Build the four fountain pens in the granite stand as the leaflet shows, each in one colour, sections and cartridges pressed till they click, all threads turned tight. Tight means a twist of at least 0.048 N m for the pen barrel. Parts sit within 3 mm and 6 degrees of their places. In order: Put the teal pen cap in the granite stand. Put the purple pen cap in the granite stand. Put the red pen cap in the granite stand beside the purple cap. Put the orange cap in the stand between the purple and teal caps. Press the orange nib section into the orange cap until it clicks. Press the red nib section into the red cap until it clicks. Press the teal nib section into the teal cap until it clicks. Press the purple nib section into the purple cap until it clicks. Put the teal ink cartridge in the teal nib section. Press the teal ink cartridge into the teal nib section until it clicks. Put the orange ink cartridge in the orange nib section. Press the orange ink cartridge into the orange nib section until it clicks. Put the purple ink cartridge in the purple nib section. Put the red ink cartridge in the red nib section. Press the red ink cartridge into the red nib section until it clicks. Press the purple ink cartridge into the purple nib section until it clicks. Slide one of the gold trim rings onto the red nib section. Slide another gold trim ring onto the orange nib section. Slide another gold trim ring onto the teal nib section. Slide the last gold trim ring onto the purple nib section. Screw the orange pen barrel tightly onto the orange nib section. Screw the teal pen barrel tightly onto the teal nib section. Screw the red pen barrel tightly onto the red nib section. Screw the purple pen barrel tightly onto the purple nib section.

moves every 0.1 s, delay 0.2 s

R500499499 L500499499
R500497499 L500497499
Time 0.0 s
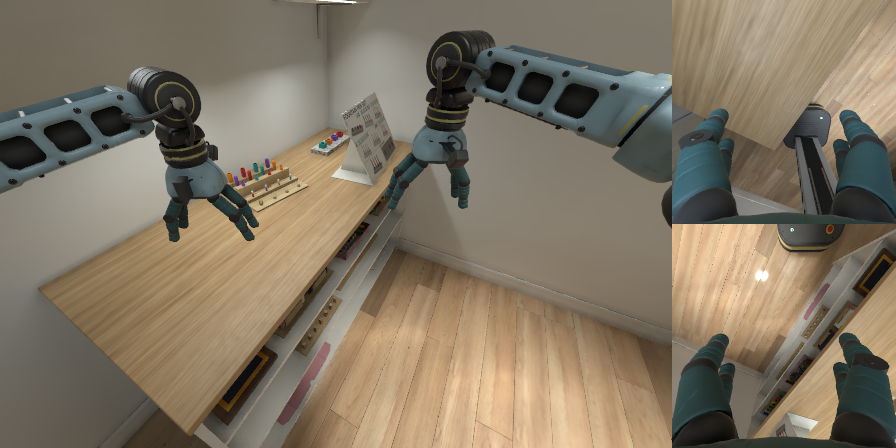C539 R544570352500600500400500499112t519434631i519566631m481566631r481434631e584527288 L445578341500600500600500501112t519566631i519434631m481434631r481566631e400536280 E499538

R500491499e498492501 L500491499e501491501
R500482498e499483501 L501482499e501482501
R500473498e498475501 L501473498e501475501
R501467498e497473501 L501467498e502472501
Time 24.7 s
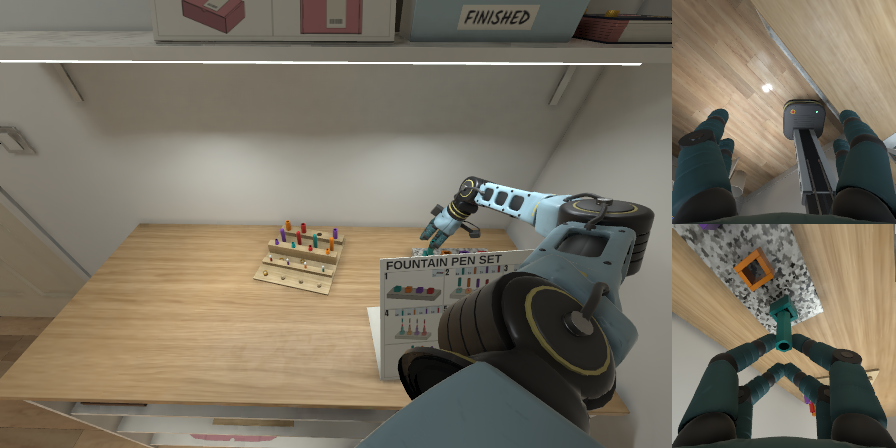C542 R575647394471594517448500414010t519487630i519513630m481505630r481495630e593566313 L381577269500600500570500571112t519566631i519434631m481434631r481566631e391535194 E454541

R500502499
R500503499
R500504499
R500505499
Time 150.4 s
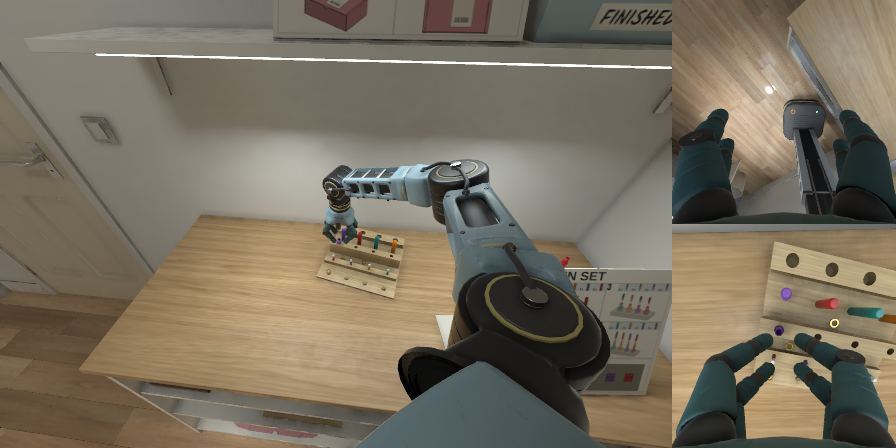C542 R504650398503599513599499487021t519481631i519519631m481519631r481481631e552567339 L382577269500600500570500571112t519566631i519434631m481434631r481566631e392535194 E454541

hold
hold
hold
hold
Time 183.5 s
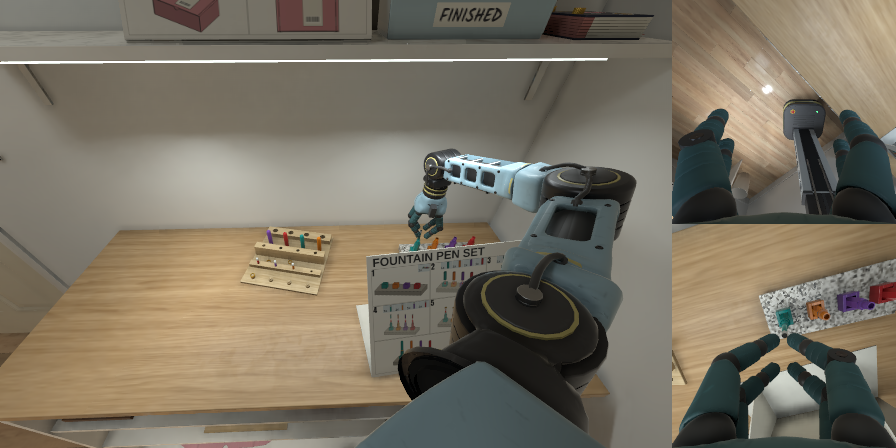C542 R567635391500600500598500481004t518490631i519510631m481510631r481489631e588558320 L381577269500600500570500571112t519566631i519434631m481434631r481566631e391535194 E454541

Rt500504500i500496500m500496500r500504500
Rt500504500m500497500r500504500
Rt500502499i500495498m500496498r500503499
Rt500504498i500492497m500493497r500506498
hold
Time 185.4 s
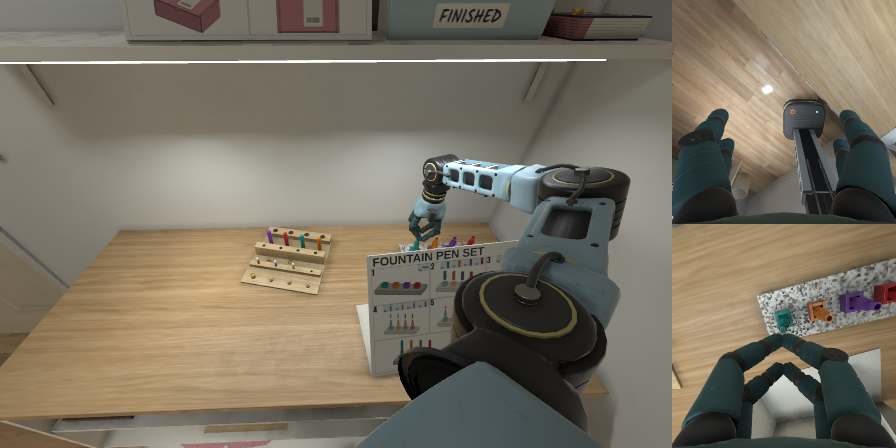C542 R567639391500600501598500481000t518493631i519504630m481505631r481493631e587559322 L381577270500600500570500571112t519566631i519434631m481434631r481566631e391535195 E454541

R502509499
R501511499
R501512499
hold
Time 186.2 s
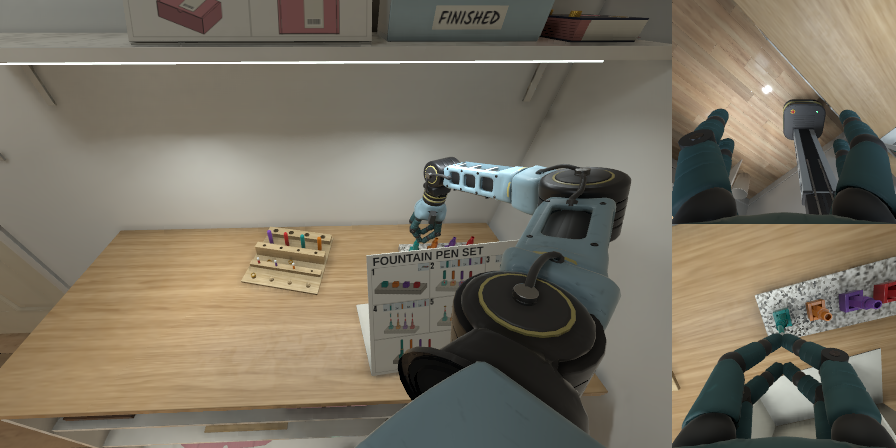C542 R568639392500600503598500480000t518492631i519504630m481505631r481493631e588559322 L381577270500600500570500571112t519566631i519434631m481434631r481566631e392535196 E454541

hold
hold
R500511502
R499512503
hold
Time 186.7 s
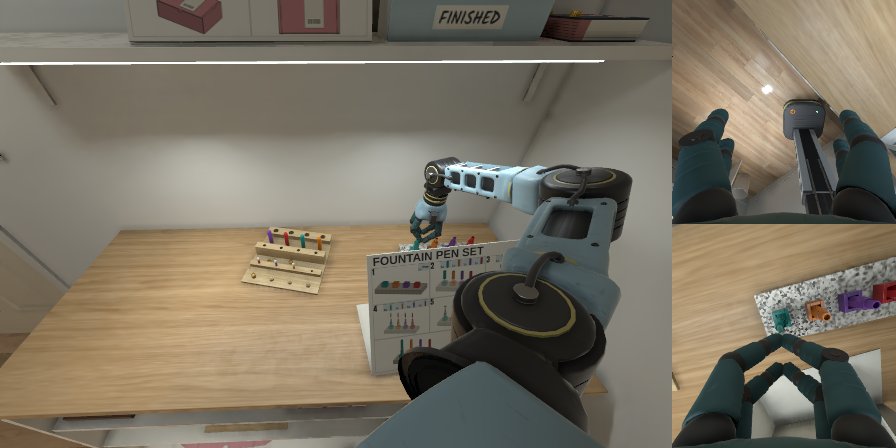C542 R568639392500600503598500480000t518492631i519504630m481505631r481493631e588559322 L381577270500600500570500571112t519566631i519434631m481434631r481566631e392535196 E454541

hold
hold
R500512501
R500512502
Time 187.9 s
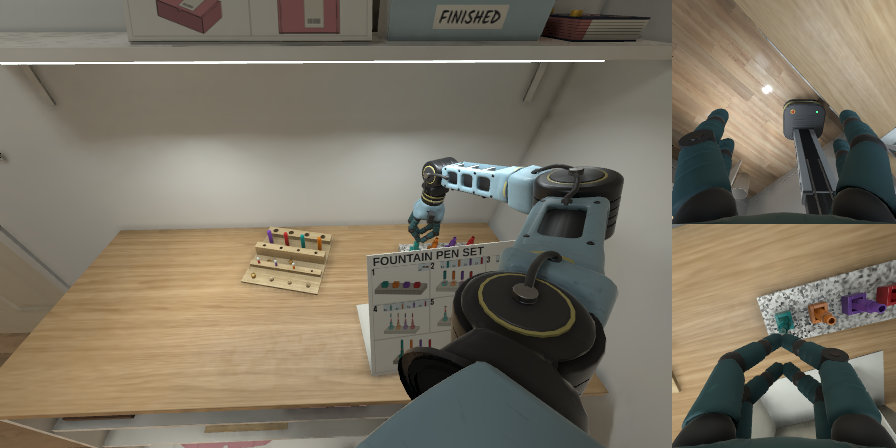C542 R567640393500600502598500480000t518492631i519504630m481505631r481493631e587559323 L381577270500600500570500571112t519566631i519434631m481434631r481566631e392535196 E454541

R476466495t500491500i500511500m500511500r500491500
R458477490i500511500m500511500
R442494488
R434507488
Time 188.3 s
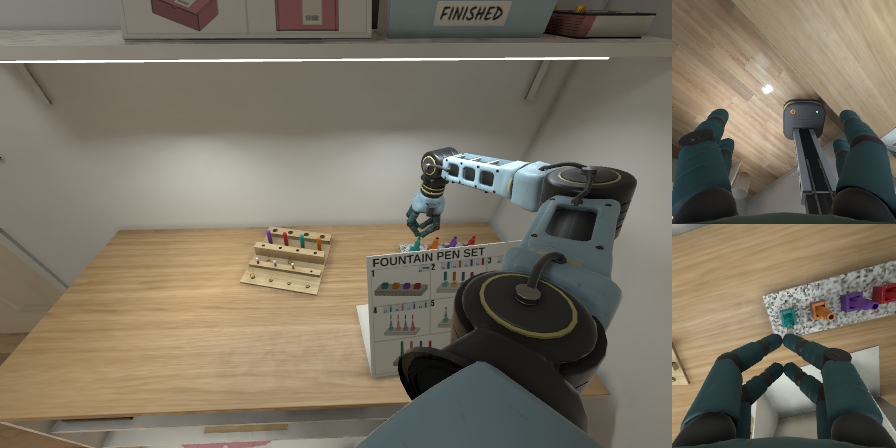C542 R562632391500600501598500481007t518487631i519510631m481510631r481489631e587558320 L381576269500600500570500571112t519566631i519434631m481434631r481566631e391534194 E454541

R431513489t500499500
R431515489
R431514488
R431513487
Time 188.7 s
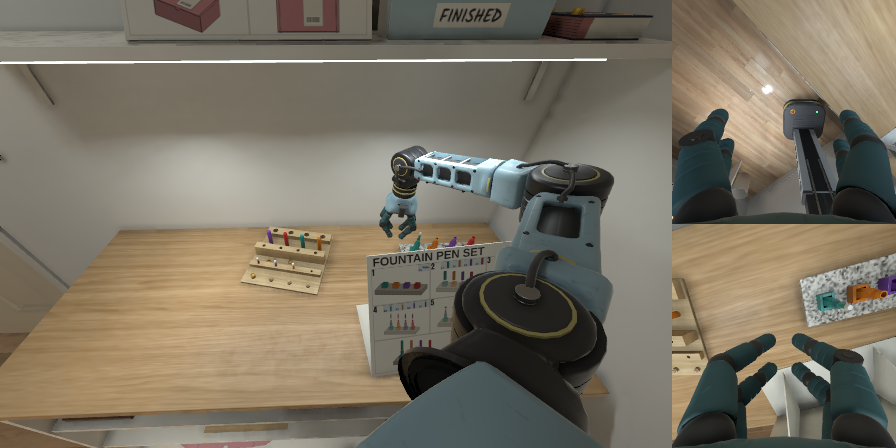C542 R540634388501600500598500481016t518484631i519516631m481516631r481484631e580560327 L381577269500600500570500571112t519566631i519434631m481434631r481566631e391535194 E454541

R430513487e461507522
R430514487e456508521
R430513488
R431513488
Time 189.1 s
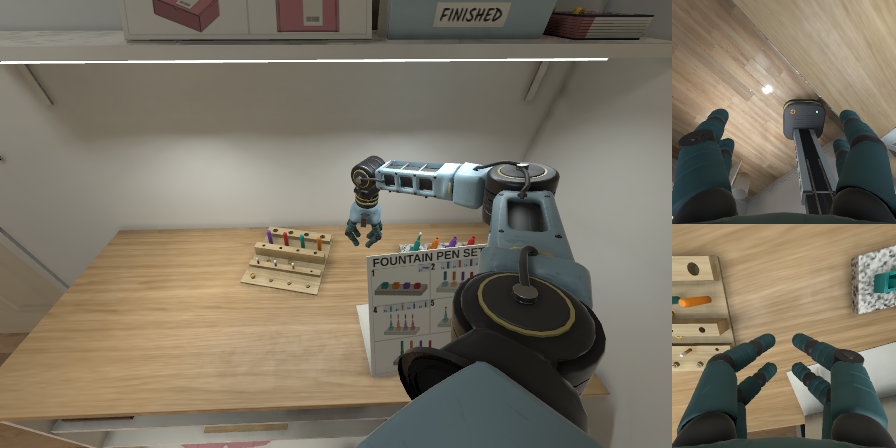C542 R515639384500600500598500481017t519484631i519516631m481517631r481484631e567563335 L382576269500600500570500571112t519566631i519434631m481434631r481566631e391535194 E454541

R431513488
R432514487
R432514487
R436517488
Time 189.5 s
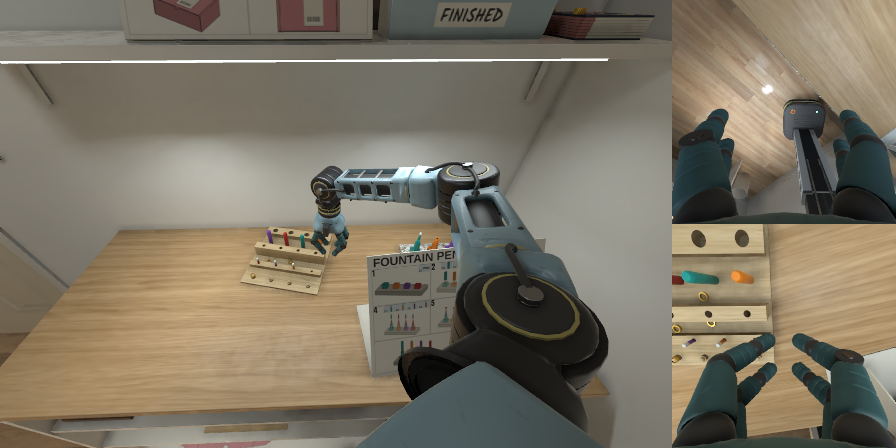C542 R491644380501600500598499481017t519484631i519516631m481517631r481484631e550567339 L382577269500600500570500571112t519566631i519434631m481434631r481566631e392535194 E454541

R444520490
R462525492
R480526495
R494519498
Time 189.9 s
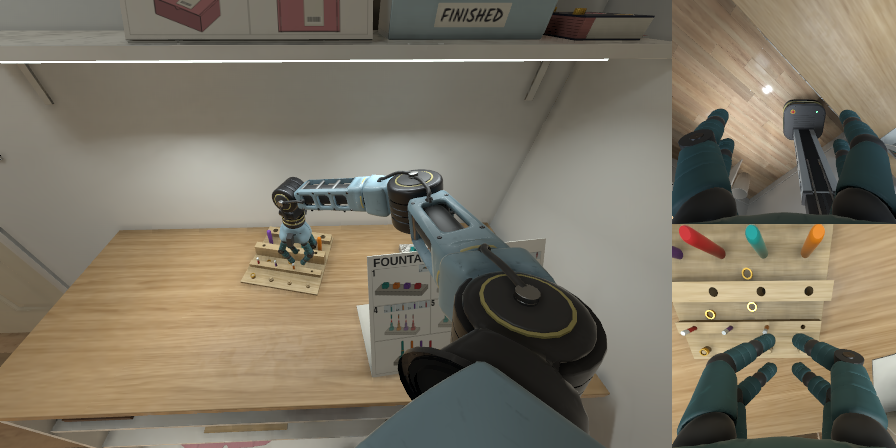C542 R470650377501600500598499481017t519484631i519516631m481517631r481484631e531573339 L382577269500600500570500571112t519566631i519434631m481434631r481566631e392535194 E454541

R500510499
hold
hold
hold
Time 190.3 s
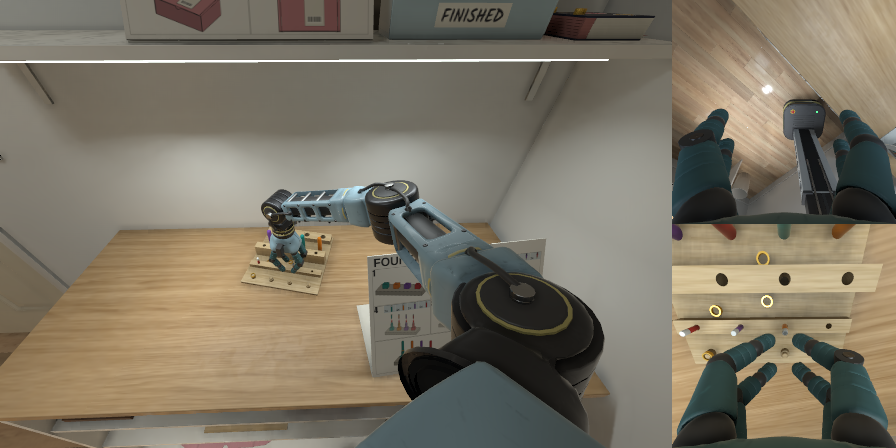C542 R466657376500600500598500481017t518484631i519516631m481517631r481484631e528575338 L382577269500600500570500571112t519566631i519434631m481434631r481566631e392535194 E454541

hold
hold
R502499499
R503499499
hold
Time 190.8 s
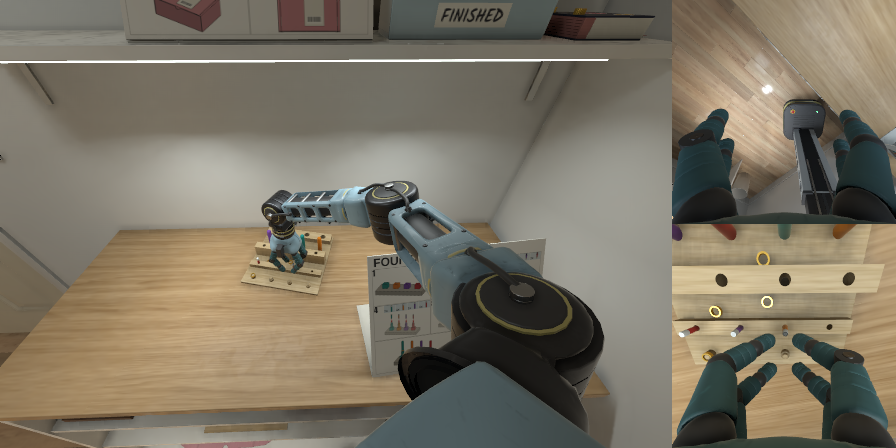C542 R467657376500600500598500481017t518484631i519516631m481517631r481484631e528575338 L382577269500600500570500571112t519566631i519434631m481434631r481566631e392535194 E454541

hold
hold
R500505499
R500510499
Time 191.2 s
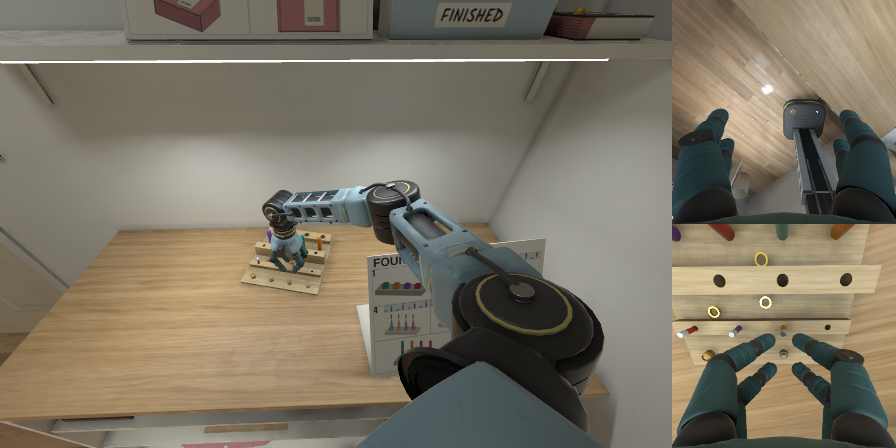C542 R467657377500600500598500481017t518484631i519516631m481517631r481484631e528575338 L382577269500600500570500571112t519566631i519434631m481434631r481566631e392535194 E454541

R500514499
R501514500
R500509499
R501504499
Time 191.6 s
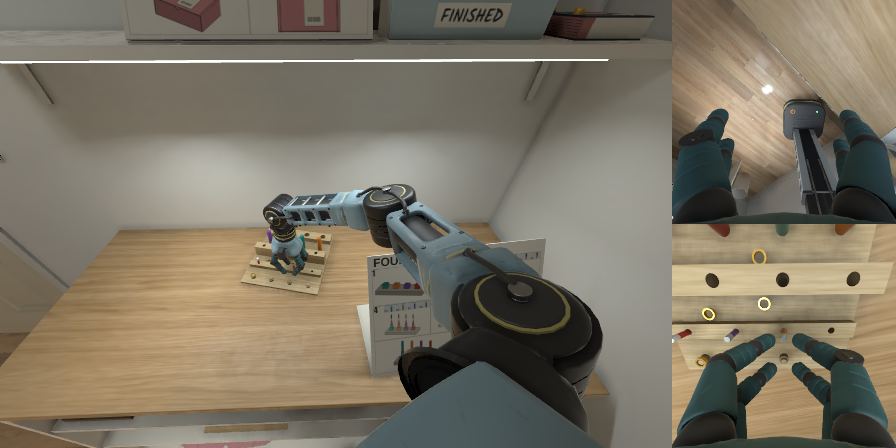C542 R467661377500600500598500481017t518484631i519516631m481517631r481484631e527577337 L382577269500600500570500571112t519566631i519434631m481434631r481566631e392535194 E454541

hold
Rt500505500i500496500m500495500r500505500
hold
Rt500505500i500496500r500505500
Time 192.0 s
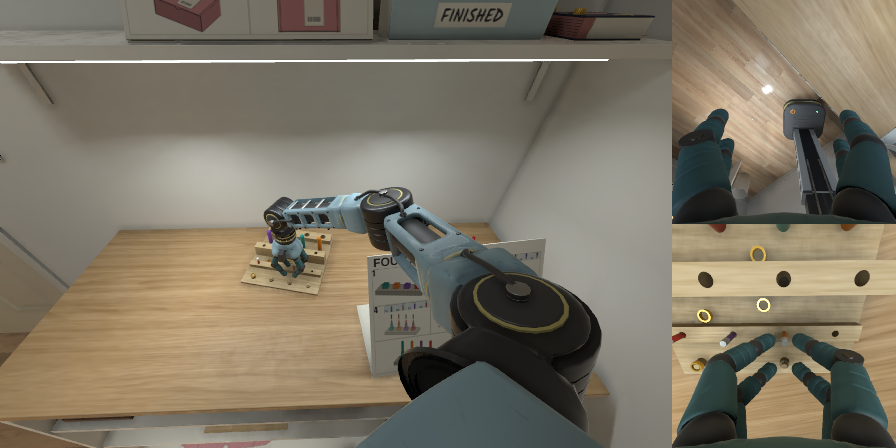C542 R467662377500600500598500481016t518484631i519516631m481516631r481484631e526578337 L382577269500600500570500571112t519566631i519434631m481434631r481566631e392535194 E454541

Rt500505500i500496500m500495500r500505500
Rt500505500i500496500m500495500r500505500
Rt500505500i500496500m500495500r500505500
Rt500500499i500501500m500495500r500505500
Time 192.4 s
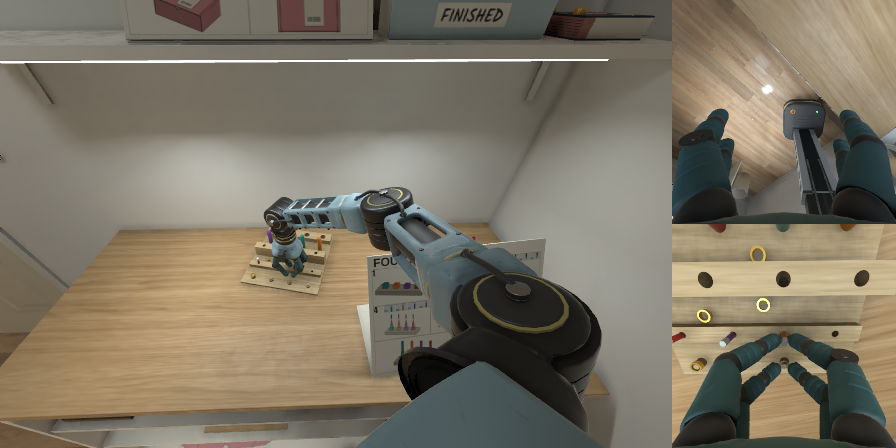C542 R467662377500600500598500481005t518490631i519512631m481510631r481490631e526578337 L382577269500600500570500571112t519566631i519434631m481434631r481566631e392535194 E454541

Rt500501500i500499500m500497500r500502500
Rt500506497i500491496m500493496r500507496
Rt500512495i500483492m500486492r500515492
Rt500515493i500478489m500481489r500520489
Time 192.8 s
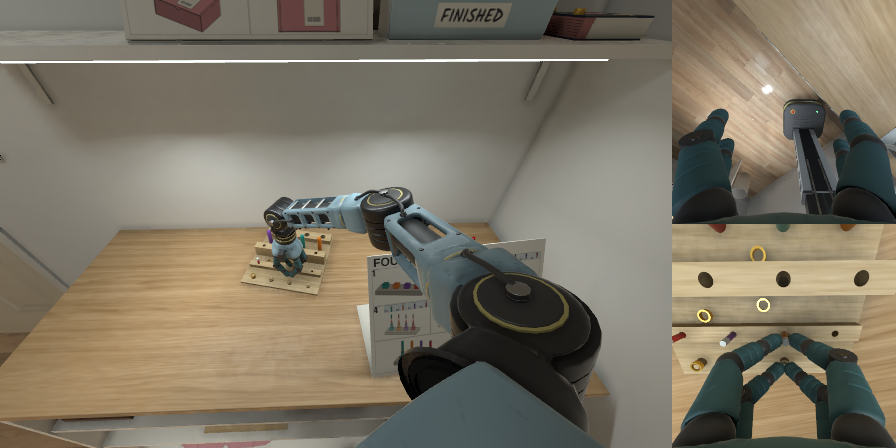C542 R467662377500600500598500481003t518492631i519511631m481506631r481494631e526578337 L382577269500600500570500571112t519566631i519434631m481434631r481566631e392535194 E454541

hold
Rt500511495i500482492m500485492r500515492
Rt500506497i500488495m500491496r500509495
Rt500505498i500490496m500493497r500507497
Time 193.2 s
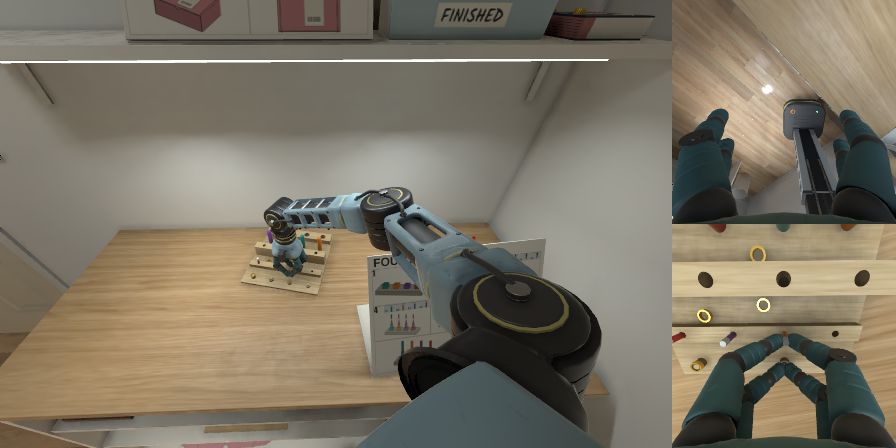C542 R467662377500600500598500481001t518493631i519511631m481506630r481495630e526578337 L382577269500600500570500571112t519566631i519434631m481434631r481566631e392535194 E454541

hold
R501497499
R501487499
R503475499
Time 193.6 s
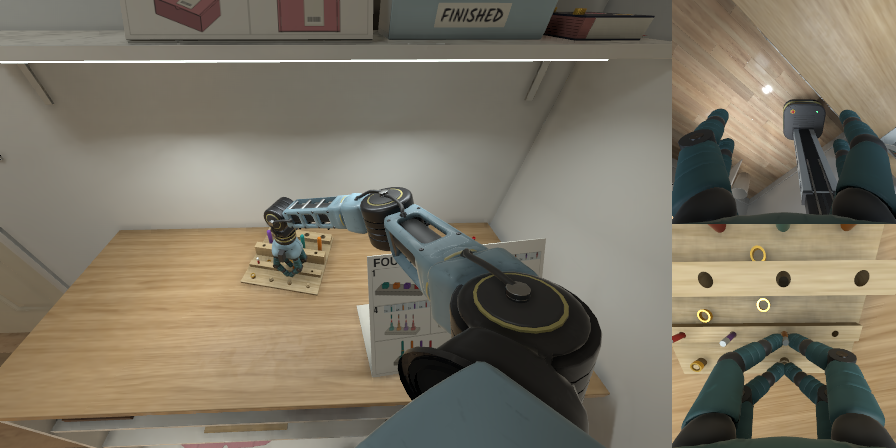C542 R467662377500600500598500481002t518492631i519511631m481506630r481494631e526578337 L382577269500600500570500571112t519566631i519434631m481434631r481566631e392535194 E454541

R510463500
R520458502
R537463504t500507497i500488495m500491496r500510495
R553472506t500509496i500486494m500489494r500512494
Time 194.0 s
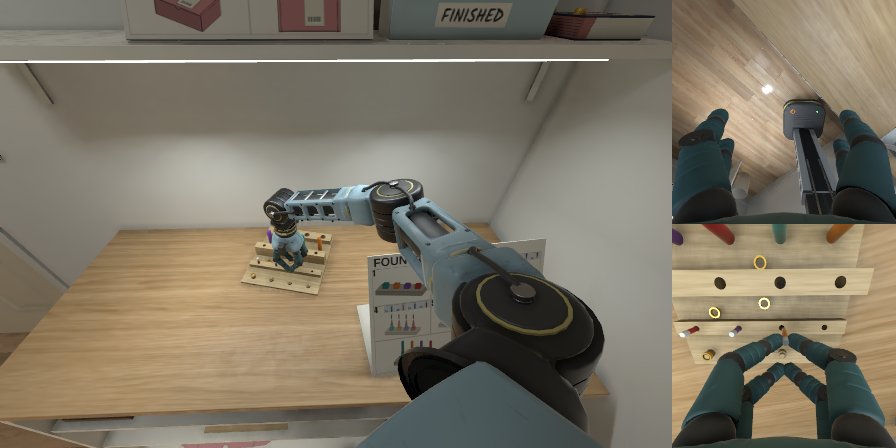C542 R470652377500600501598500481002t518492631i519511631m481506630r481494631e533573339 L382577269500600500570500571112t519566631i519434631m481434631r481566631e392535194 E454541

R563480508t500510495i500484492m500487493r500514492
R568485508t500511495i500482492m500485492r500516492
R570487508t500512494i500480490m500483491r500517490
R570487508t500513494i500479489m500482490r500518490
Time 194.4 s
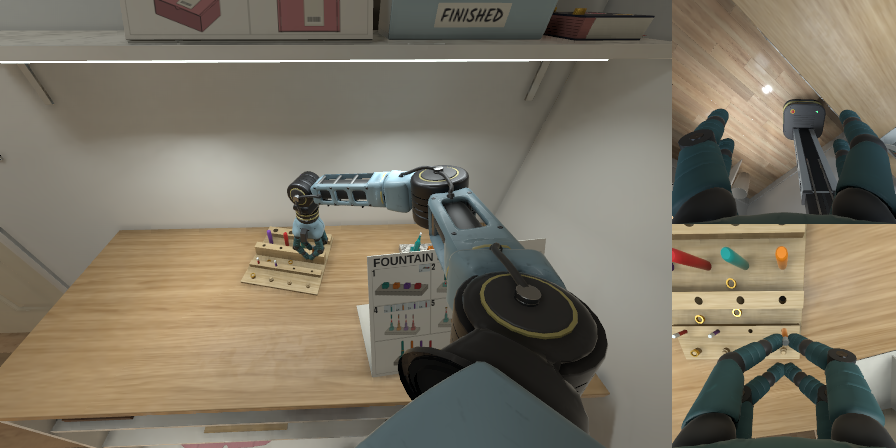C542 R489644380500600501598501481002t518493631i519510631m481506630r481495630e551567339 L382577269500600500570500571112t519566631i519434631m481434631r481566631e392535194 E454541

R569487508
R569487508
R569487508
R569487508t500511495i500482491m500485492r500515492
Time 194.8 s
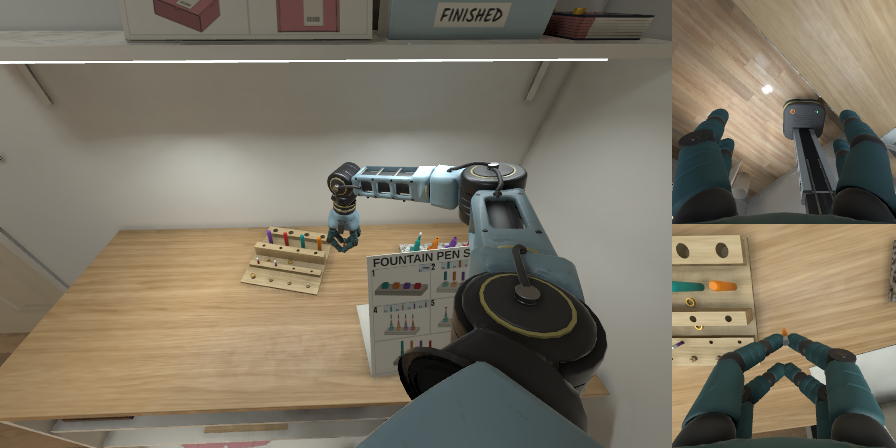C542 R513639383500600501598501481001t518493630i519510631m481506630r481495630e569563334 L382577269500600500570500571112t519566631i519434631m481434631r481566631e391535194 E454541

R568487507t500506498i500488495m500491496r500509496
R568487508t500505498i500490496m500493497r500507497
R568487508
R568487508
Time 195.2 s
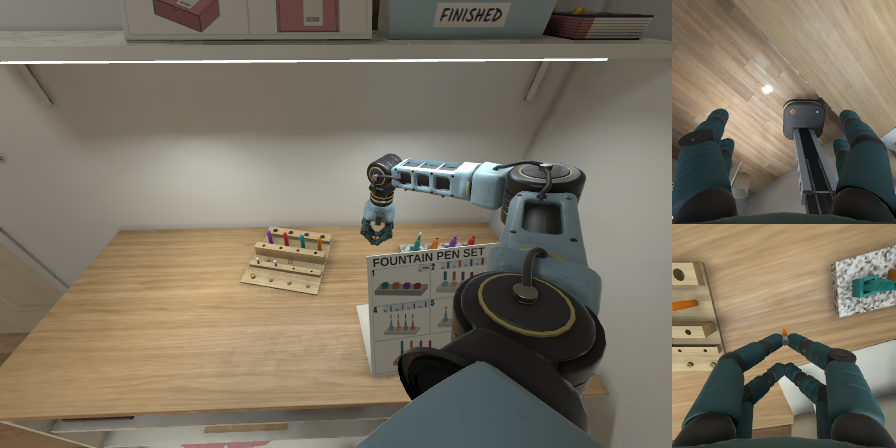C542 R536635386499600500598501481002t518492631i519510631m481506630r481495630e581560326 L382577269500600500570500571112t519566631i519434631m481434631r481566631e391535194 E454541

R568487507i500490496
R568487507e515498485 Le500501501
R567489507
R563493507t500507497i500489495m500492496r500509496
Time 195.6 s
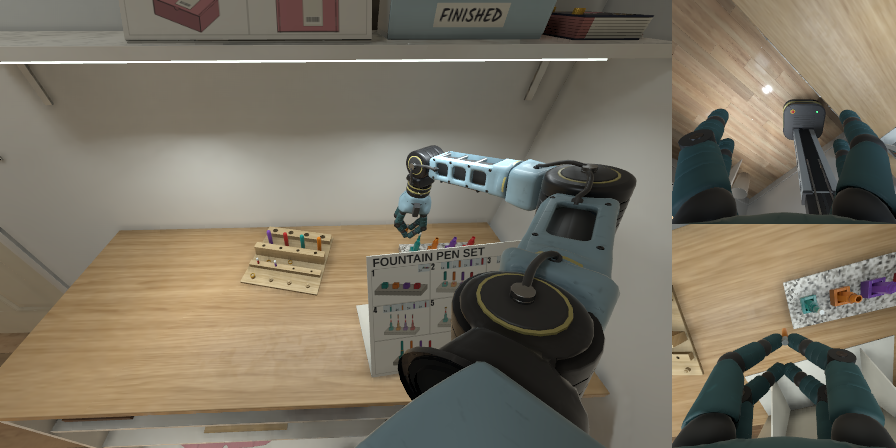C542 R560631389500600500598501481002t518492631i519510631m481506630r481494630e589557319 L381577269500600500570500571112t519566631i519434631m481434631r481566631e391535194 E454541

R552505505t500508496i500487494m500490495r500511494
R539517504t500507497i500489495m500492496r500509496
R522526502t500508496i500487494m500490495r500511494
R511527501t500509496i500485493m500488494r500512494
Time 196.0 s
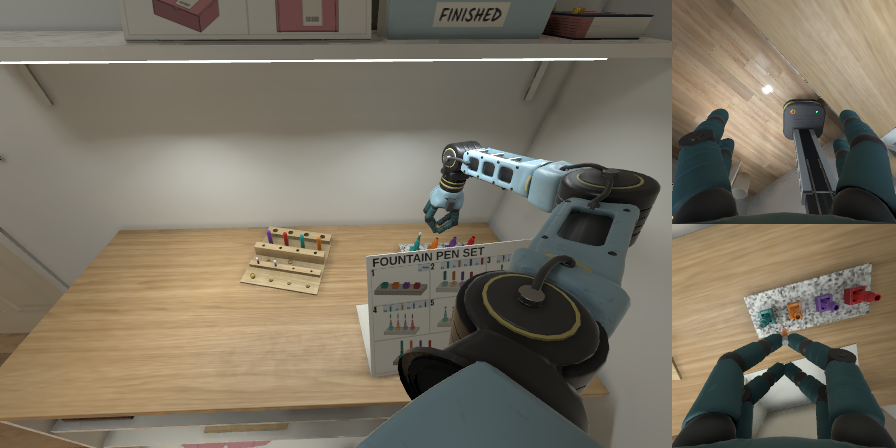C542 R579632391499600500598501481002t518493631i519510631m481506630r481495630e590557318 L381576269500600500570500571112t519566631i519434631m481434631r481566631e391535194 E454541

R504518499t500511495i500483491m500486492r500514492
Ri500481490m500484491r500516491
R500501498i500483492m500486493r500514493
Rt500506498i500490496m500492497r500508497
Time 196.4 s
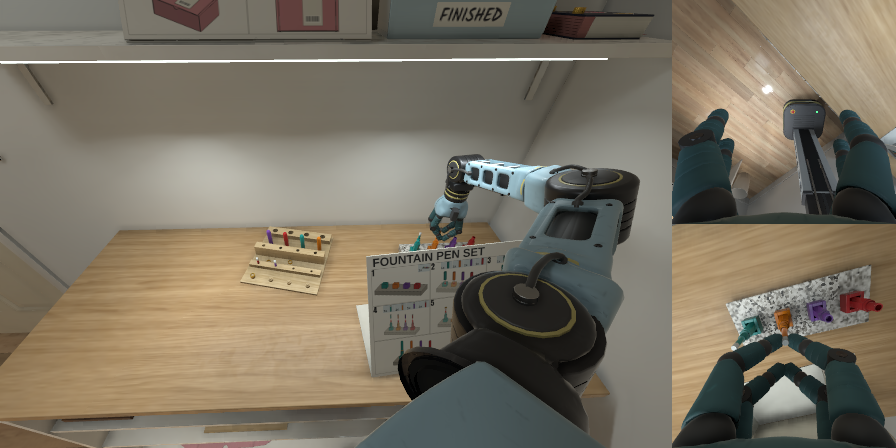C542 R582639392500600500598500481001t518493631i519510630m481506630r481495630e589558319 L381577269500600500570500571112t519566631i519434631m481434631r481566631e391535194 E454541

Ri500491496m500493497r500507497
hold
hold
R499499499
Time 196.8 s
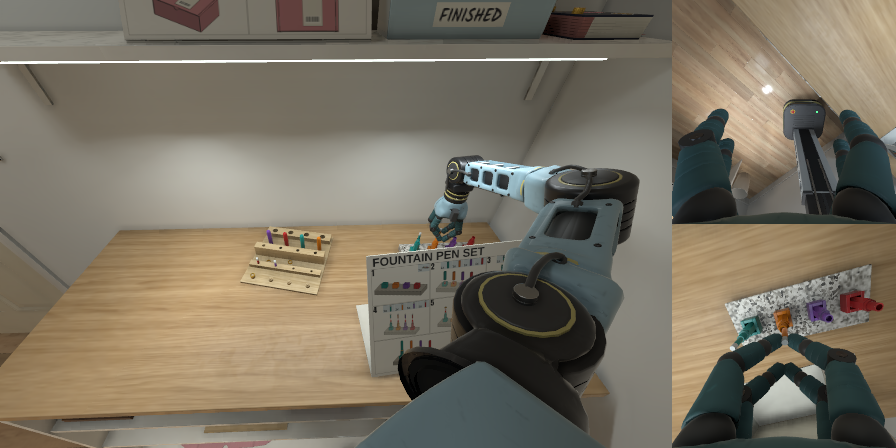C542 R582639392500600500598500481002t518492631i519511631m481506630r481494630e589558319 L381576269500600500570500571112t519566631i519434631m481434631r481566631e391535194 E454541

hold
R499499498
R499499498
hold
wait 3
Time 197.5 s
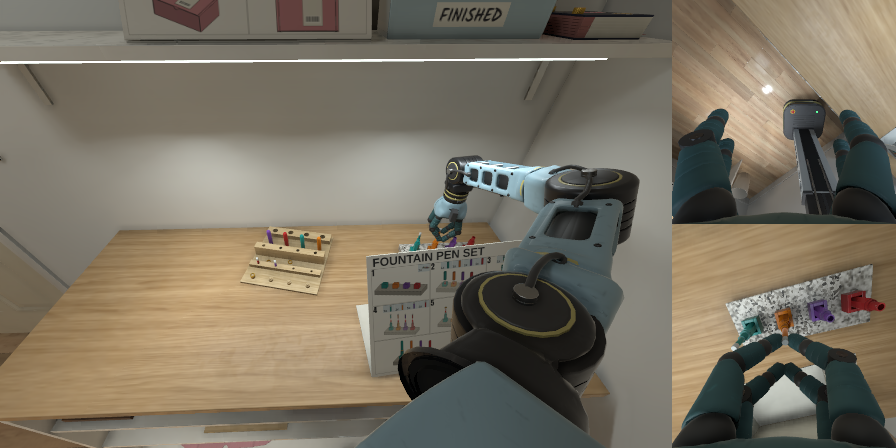C542 R582639392500600500598500481002t518492631i519511631m481506630r481494630e589558319 L381577269500600500570500571112t519566631i519434631m481434631r481566631e391535194 E454541

R500500498
R499501498
R500502498
R500502499
R500502499
R500503499
R500504498
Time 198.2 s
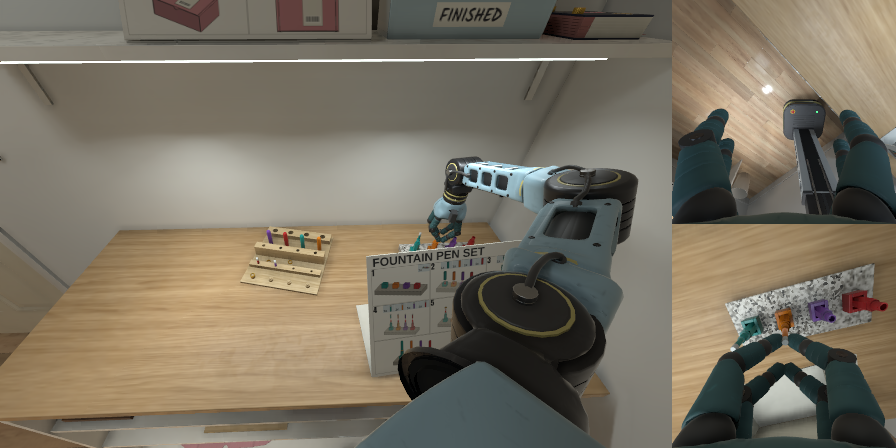C542 R582640392500600500598500481002t518492631i519511631m481506630r481494630e588558320 L381576269500600500570500571112t519566631i519434631m481434631r481566631e391535194 E454541

R500505498
R500505498i500489496m500492496r500509496
R500505499t500508497i500487495m500490495r500511495
Rt500510496i500485494m500488494r500513494
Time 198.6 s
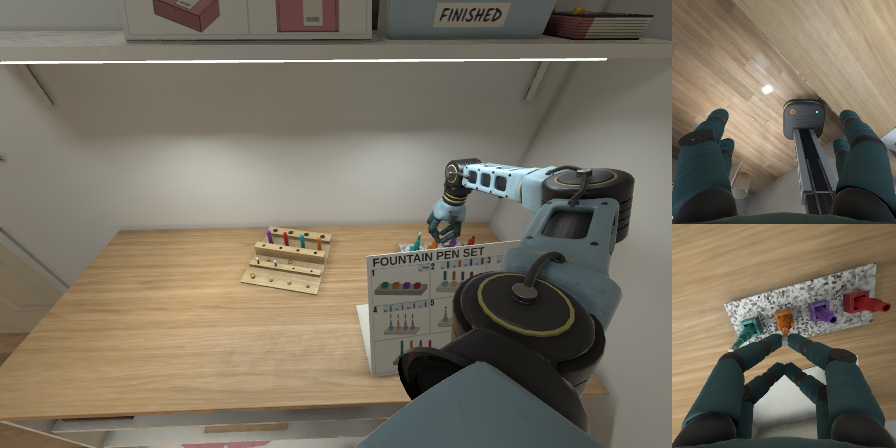C542 R582641392500600501598500481002t518492631i519510630m481506630r481494630e588559320 L381577269500600500570500571112t519566631i519434631m481434631r481566631e391535195 E454541

R500501500t500511495i500484493m500486493r500515492
R500499499t500512494i500482491m500484491r500516491
R500499499t500513493i500480490m500482490r500518489
R500499499
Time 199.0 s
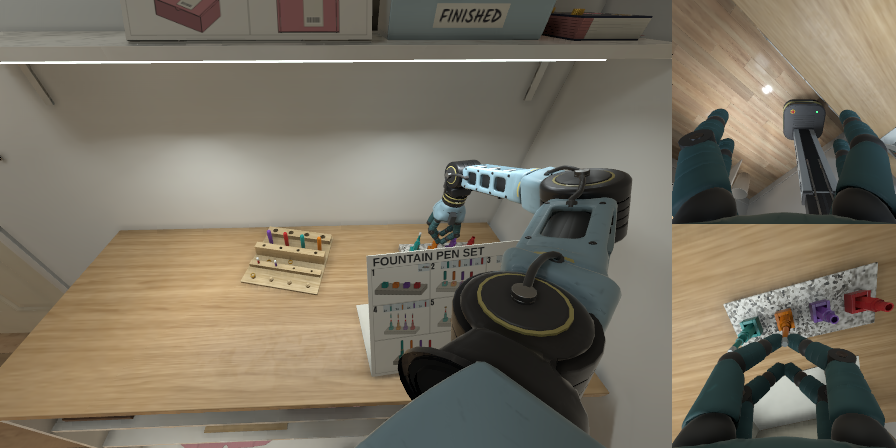C542 R582642392500600501598500481001t518493631i519510630m481506630r481495630e588559321 L381577270500600500570500571112t519566631i519434631m481434631r481566631e391535195 E454541

hold
Rr500517490
R500499499
hold
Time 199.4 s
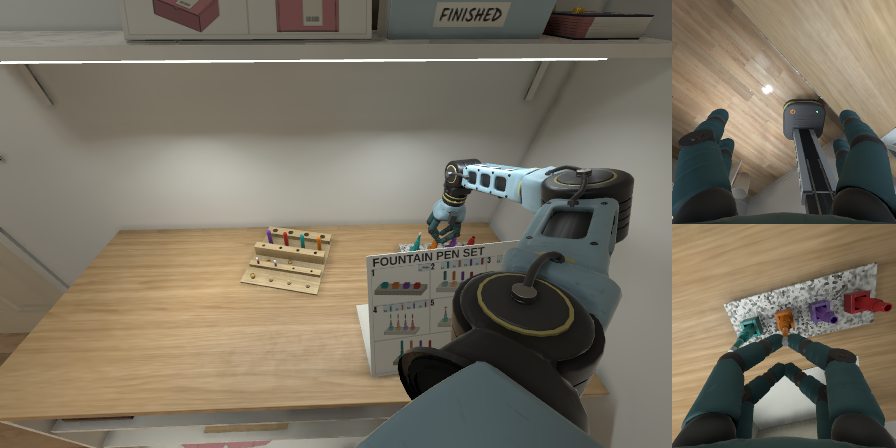C542 R582641392500600500598500481001t518493630i519510630m481506630r481495630e588558320 L381577269500600500570500571112t519566631i519434631m481434631r481566631e391535195 E454541

Rt500508497i500486494m500488494r500512494
Rt500505498i500491497m500493497r500506497
Rt500502499i500497499m500498499r500502499
Rt500499500i500501500m500501500r500499500
Rt500497500i500503500m500503500r500498500
Rt500495500i500505500m500505500r500496500
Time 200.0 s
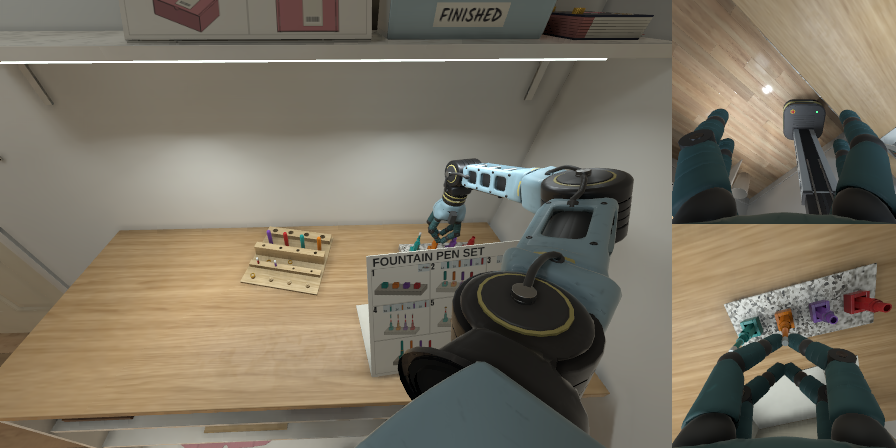C542 R582641392500600500598500481003t518492631i519511631m481507630r481494630e588559320 L381577269500600500570500571112t519566631i519434631m481434631r481566631e391535195 E454541

Rt500492500i500508500m500507500r500492500
Rt500494500i500505500m500507500r500492500
Ri500501500
Rr500496500
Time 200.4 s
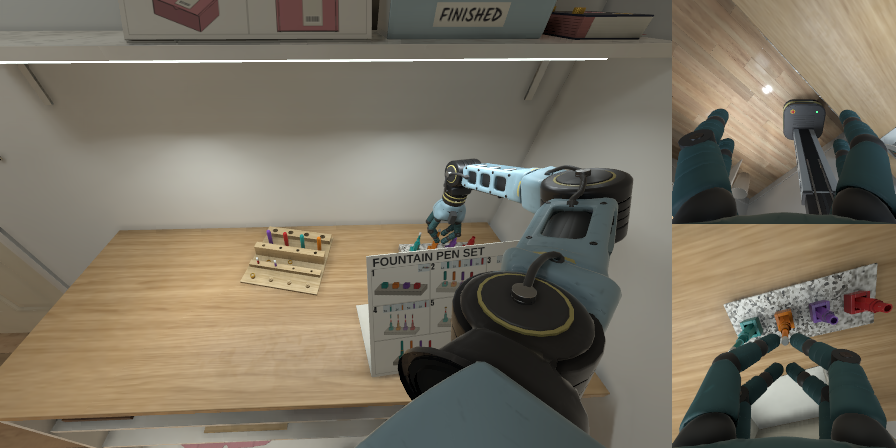C542 R582641392500600500598500481017t518485631i519518631m481513630r481488631e588559320 L381576269500600500570500571112t519566631i519434631m481434631r481566631e391535194 E454541

hold
Rm500501500
hold
R500499498
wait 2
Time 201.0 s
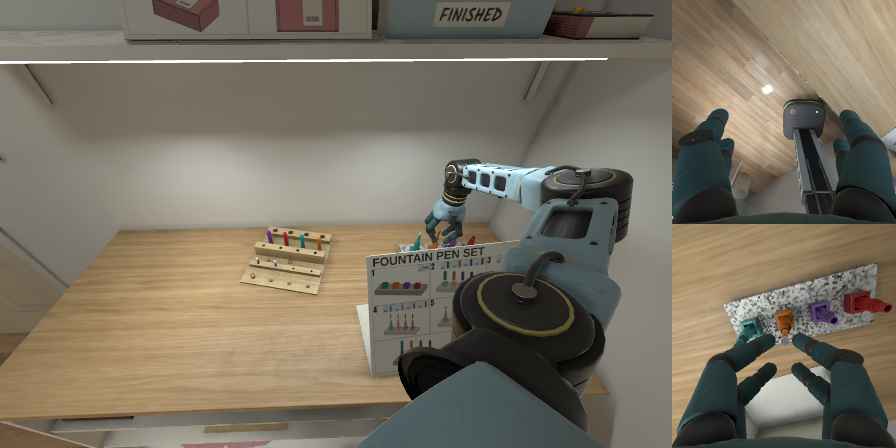C542 R582641391500600500598500481016t518484631i519516631m481516630r481484631e588558320 L381576269500600500570500571112t519566631i519434631m481434631r481566631e391535194 E454541

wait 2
R500493500
R501487500
R501483501
R501483501
R501488500
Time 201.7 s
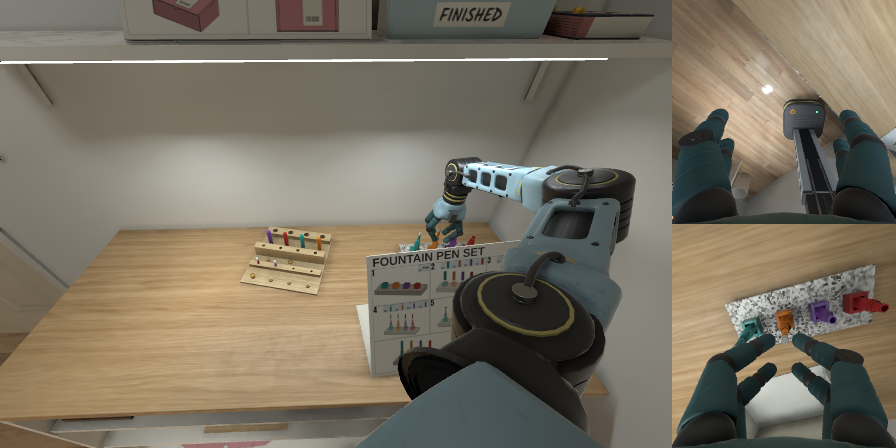C542 R582639392500600500598500481016t518484631i519516631m481516630r481484631e589558319 L381577269500600500570500571112t519566631i519434631m481434631r481566631e391535194 E454541

hold
hold
Rt500504500i500496500m500497500r500504500
hold
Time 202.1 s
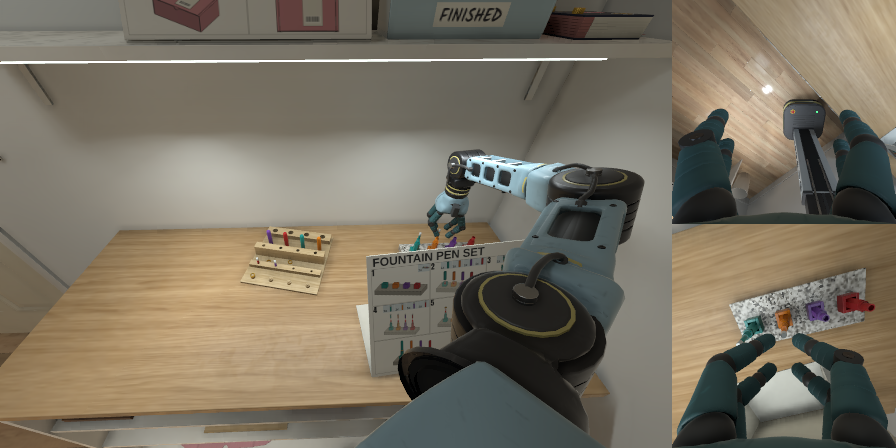C542 R582636392500600500598500481016t518484631i519516631m481516630r481484631e589558319 L381576269500600500570500571112t519566631i519434631m481434631r481566631e391535194 E454541

Rt500504500i500496500
Rt500505500i500496500m500497500r500504500
Ri500496500m500497500r500504500
Rt500505500i500496500m500497500
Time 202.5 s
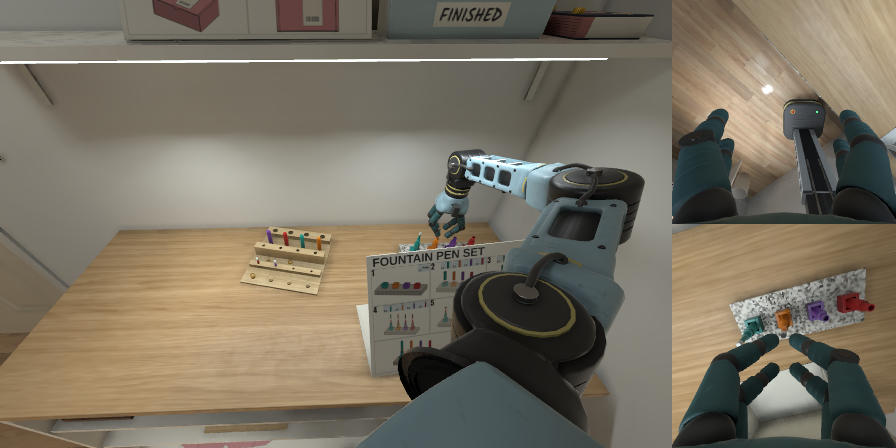C542 R582636392500600500598500481008t518488631i519512631m481513630r481488631e589558319 L381577269500600500570500571112t519566631i519434631m481434631r481566631e391535194 E454541

Rt500505500i500496500m500497500r500504500
Rt500505500i500496500m500497500r500504500
Ri500496500m500497500
Ri500496500m500502501r500504501
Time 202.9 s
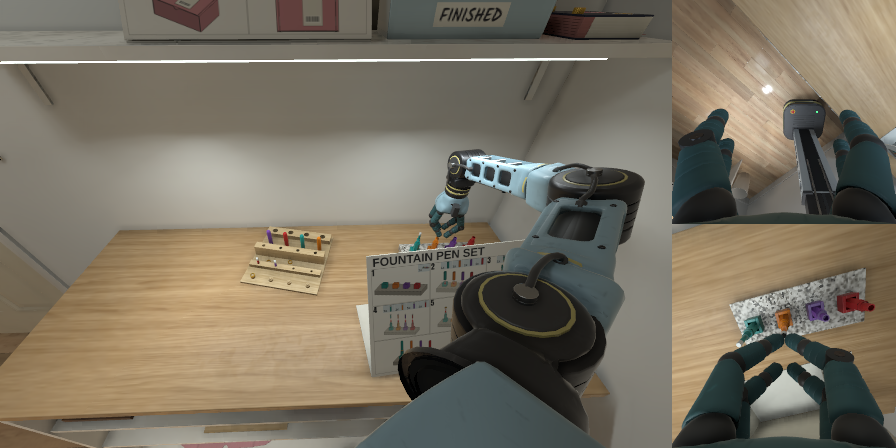C542 R582636392500600500598500481000t518494631i519508631m481510630r481492631e589558319 L381577269500600500570500571112t519566631i519434631m481434631r481566631e391535194 E454541

Rt500504498i500494497m500496498r500504498
Ri500494497m500496498r500504498
Rt500505498i500494497
Rm500496499
R500499499
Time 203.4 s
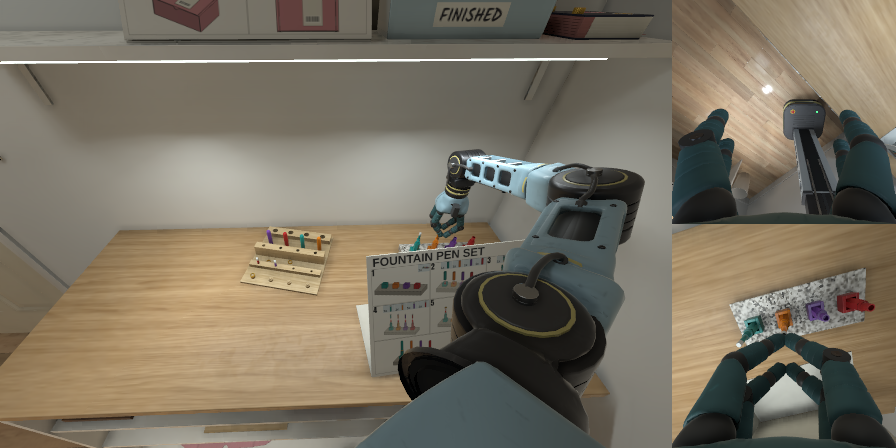C542 R582636392500600500598500481000t518495631i519507631m481508630r481495630e589558319 L381577269500600500570500571112t519566631i519434631m481434631r481566631e391535194 E454541

R499501499
R499503499
R499504499t500503499r500503499
R501504498i500495498
R501504498t500503498
R502505497t500510495i500484492m500486494r500514493
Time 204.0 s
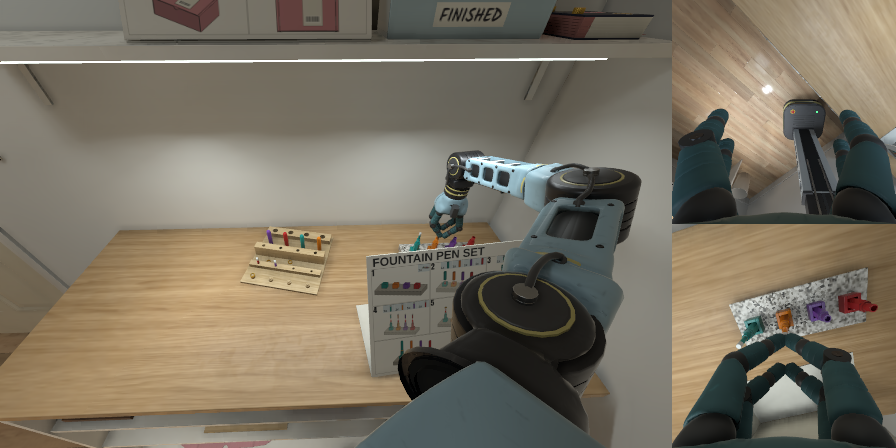C542 R582637392500600500598500481000t518495631i519507631m481508630r481495630e588558319 L381577269500600500570500571112t519566631i519434631m481434631r481566631e391535194 E454541

R501505497t500509496i500487494m500489496r500511495
R500506497t500505497i500491496m500494497r500506497
R499506497t500506498i500490496m500494497r500507497
R499507497i500491496r500506497
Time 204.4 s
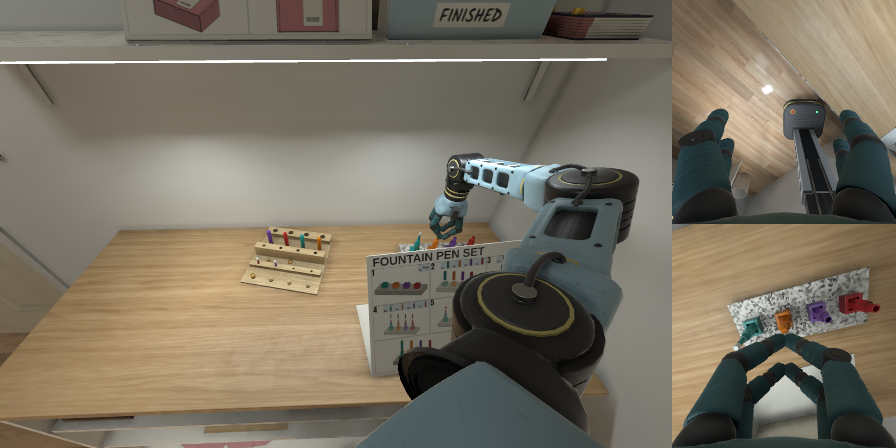C542 R582638393500600501598500481000t519496631i519507631m481507630r481495630e589558320 L381577269500600500570500571112t519566631i519434631m481434631r481566631e391535195 E454541

R499508497
R499508498m500494498
R500510498
R501511499
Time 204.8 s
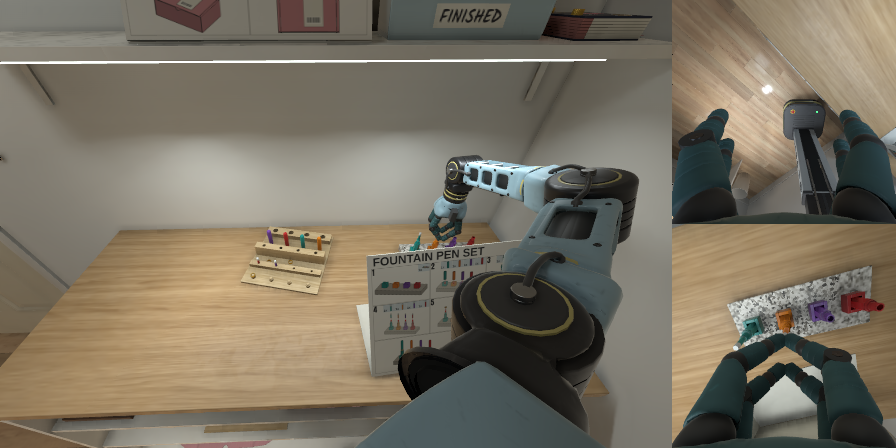C542 R582639392500600501598500481000t519496631i519507631m481507630r481495630e589558320 L381577270500600500570500571112t519566631i519434631m481434631r481566631e391535195 E454541

R501512499
R502512500
R502512500
R502512500
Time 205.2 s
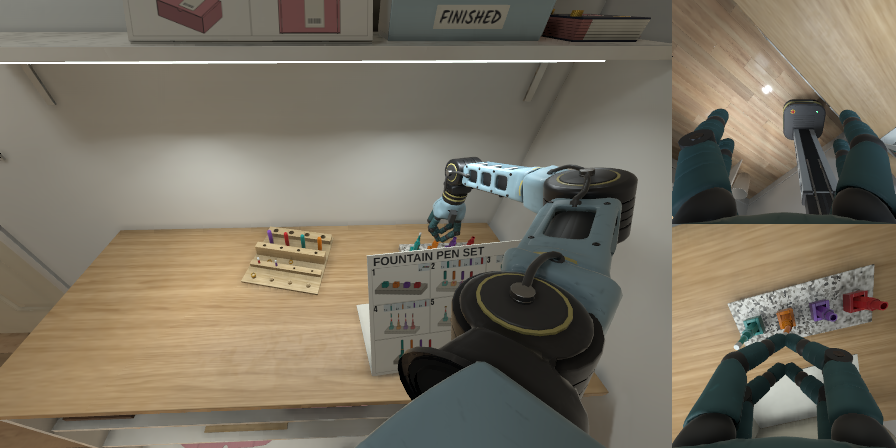C542 R582640393500600502598500481000t519496630i519507630m481507630r481495630e589558321 L381577270500600500570500571112t519566631i519434631m481434631r481566631e392535196 E454541

hold
R502512500
hold
hold
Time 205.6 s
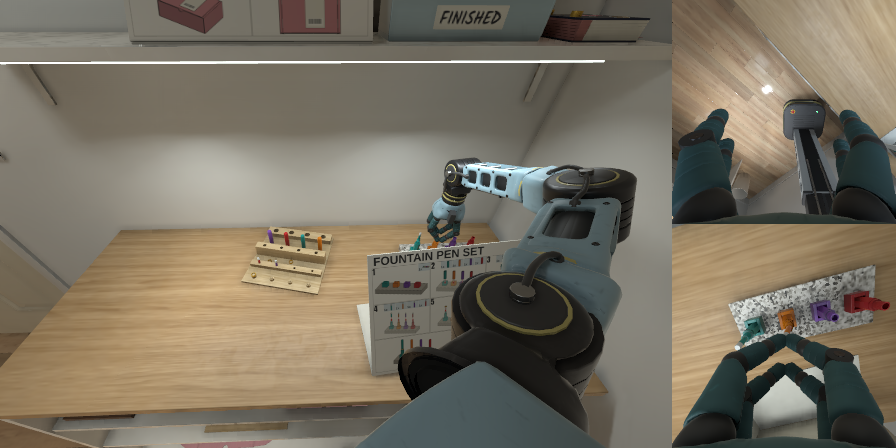C542 R581640393500600503598500481000t518496630i519508630m481507630r481495630e589558321 L381577270500600500570500571112t519566631i519434631m481434631r481566631e392535196 E454541

R504512501
R505512501
R505512501
hold
hold
